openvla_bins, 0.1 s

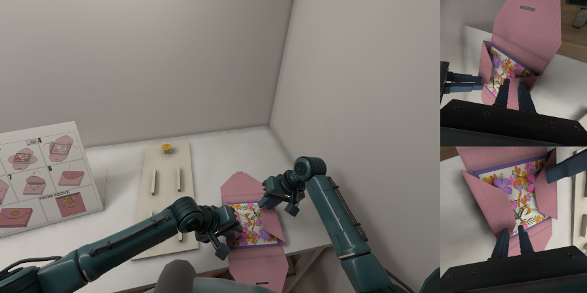R 146 187 671, -39 63 67, -92 -27 -28, 20. L 43 246 608, 57 46 69, -78 57 26, 19. Base. Head -10 42. Camera 628, 0 -74 -67

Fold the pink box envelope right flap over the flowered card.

127 128 128 128 128 128 46 128 128 128 128 128 128 46 128 128 128 128 128
